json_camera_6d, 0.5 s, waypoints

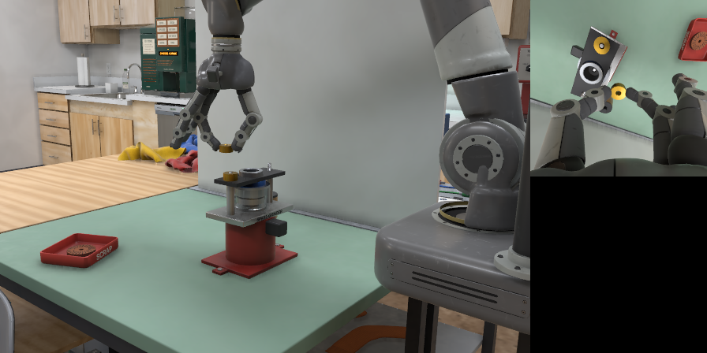R -80 -73 1104, -2 97 22, -97 -8 24, 23, tips 0 -25 175, 30 97 176, 0 22 178, -30 107 171. Camera 415, 1 -98 -22
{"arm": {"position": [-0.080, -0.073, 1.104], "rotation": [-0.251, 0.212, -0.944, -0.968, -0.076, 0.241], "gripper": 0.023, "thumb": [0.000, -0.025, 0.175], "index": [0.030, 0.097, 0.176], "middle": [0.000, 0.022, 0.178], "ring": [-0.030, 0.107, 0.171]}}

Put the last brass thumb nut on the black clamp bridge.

{"arm": {"position": [0.008, -0.085, 1.118], "rotation": [0.325, 0.212, -0.922, -0.946, 0.063, -0.319], "gripper": 0.008, "thumb": [0.000, -0.016, 0.172], "index": [0.030, 0.096, 0.176], "middle": [0.000, 0.008, 0.173], "ring": [-0.030, 0.108, 0.170]}}
